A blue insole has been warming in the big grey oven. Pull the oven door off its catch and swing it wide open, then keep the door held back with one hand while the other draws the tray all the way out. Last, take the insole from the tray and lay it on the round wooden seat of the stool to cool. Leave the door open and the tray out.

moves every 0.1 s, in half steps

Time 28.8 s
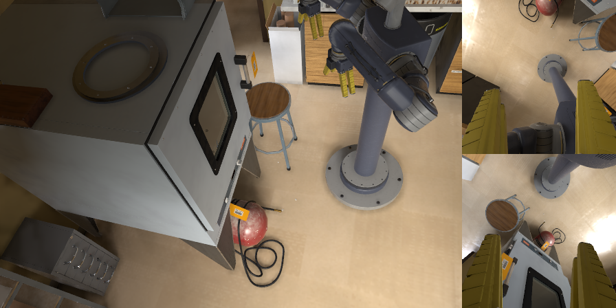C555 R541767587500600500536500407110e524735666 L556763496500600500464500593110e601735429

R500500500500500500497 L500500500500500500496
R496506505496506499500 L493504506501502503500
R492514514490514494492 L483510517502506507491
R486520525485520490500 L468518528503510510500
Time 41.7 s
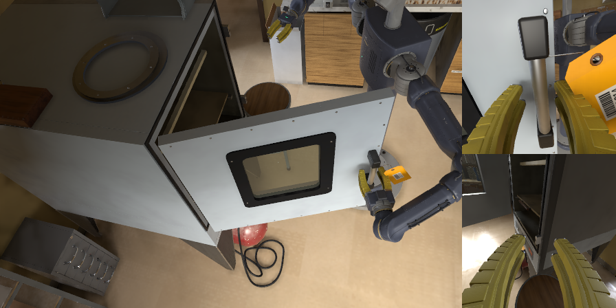C555 R500825656432521430429502570047e609793745 L578818426496503600600500504051e653796408

hold
hold
R492504477503498503500 L500518500
R483510450505498508500 L500540500500498500540
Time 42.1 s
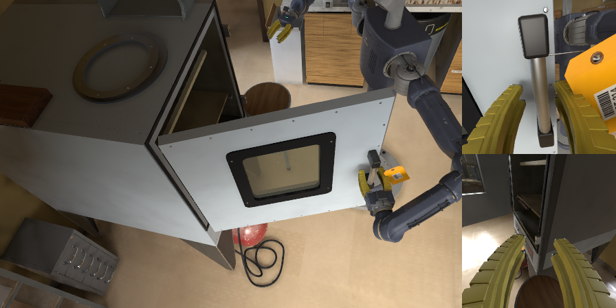C555 R499826654432521430428500570047e607793745 L578819425496504600600500504051e652796408

R475516428506496511500 L500560500500496500540
R473516416508494512500 L502572501498494499540
R470518407510494513500 L501584498498490499540
R468520401511496515500 L501594498498486499540
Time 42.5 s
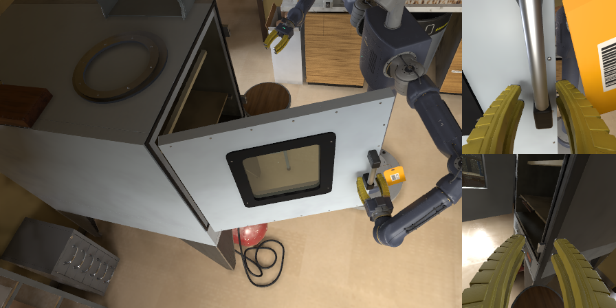C555 R493829636433520429426490567047e587797743 L578834425492503600600500508061e650797408

R468520401511494515500 L502596501498478499539
R468522400511494515500 L503592503496470500500
R468522401509494514500 L509580506494466500500
R468520401509494514500 L516566508494466498500
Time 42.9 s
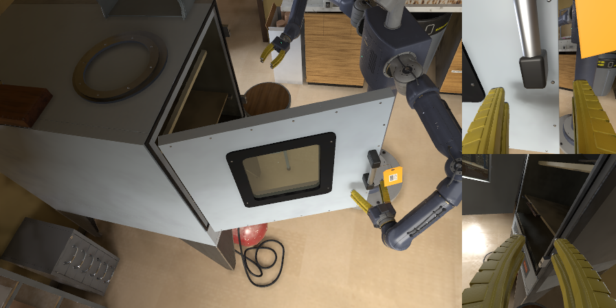C555 R486834614434517427425476562047e559796732 L579854426472505596596500528101e651798408

R468520401511494515500 L519552512494464498500
R468520401511496515500 L520540514494464498500e560486513
R467520403511496515500 L519528518494466498500e565484515
R466520401511494515500 L514518520496466499500
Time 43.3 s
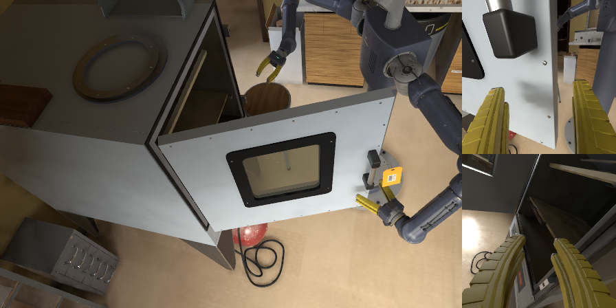C555 R479838595435516426426464557047e535797715 L582863429452508587587500549101e662795410

R463520402511494515500 L510512523497464497500
R462520404511496515500e422500403 L504504523497464497500
R462520404514496514500e428496399 L499500523496466499500e547472518
R460520405516498515500e437496398 L495500524496466499500e538474517
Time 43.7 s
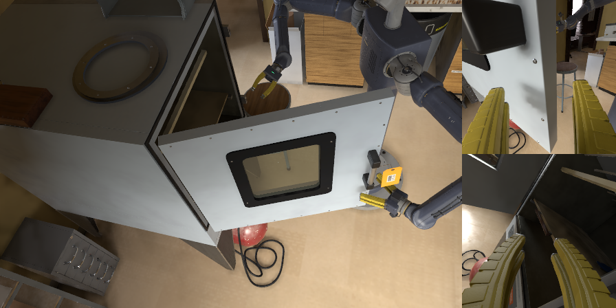C555 R470842571437515424429449549047e518798694 L583865435429511569570500572101e674790414

R457522406516498515500e442494396 L487500523499464497500
R455520407518498515500 L479498520499464497500
R450520409520500514500 L473498513499468497500
R444518414522502515500 L473498509499472497460
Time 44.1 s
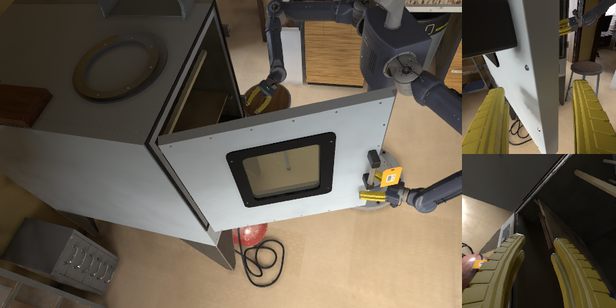C555 R460847550436517425435435540047e507797670 L579865439414513549549500587101e681788417

R435516423526504515500 L474500505499478497460
R430516436531508514500 L480500503499484497460
R428512455534512511500 L489500502
R428508470535516509500 L496498499500496500500
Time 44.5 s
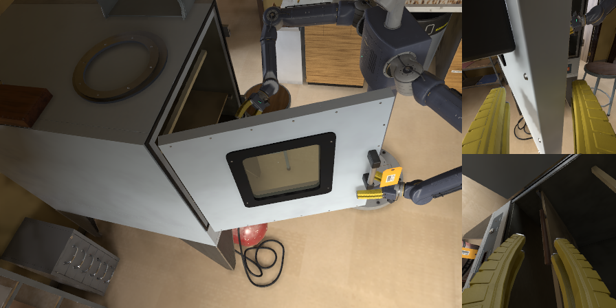C555 R446851535431525433445421527047e501789646 L575866440409515538538500592094e683790418

R436504482529516507500e498466424 L498498499500498500460
R447504488525512508500e500488446 L500500500500500500460
R460504493519510505500e500496461 L500500500500500500464
R472502494514508503500e500498472 L499500502
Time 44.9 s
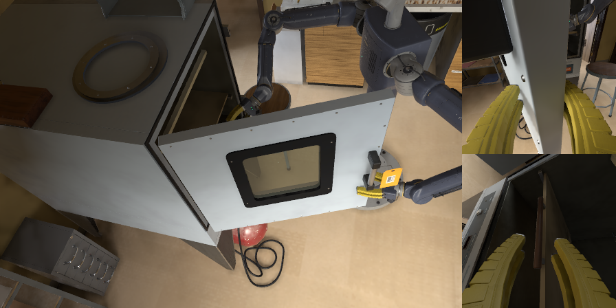C555 R434852531423532444452414516047e501785633 L575865439408514536536500593057e684790419

R484502498 L500500504500504500500
L500500504
hold
hold
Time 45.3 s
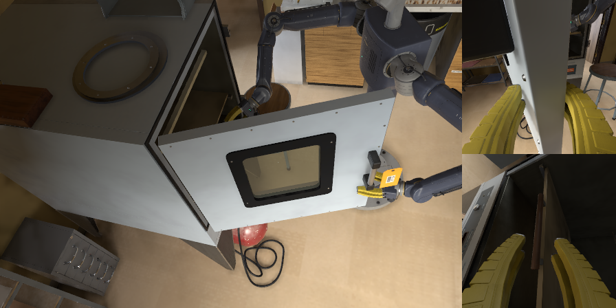C555 R432852531422533447453413515047e501785631 L575865439407514533533500594051e685791419

L502500494
L503500482499508497500
L506500462499506497500
L506500446498502495500
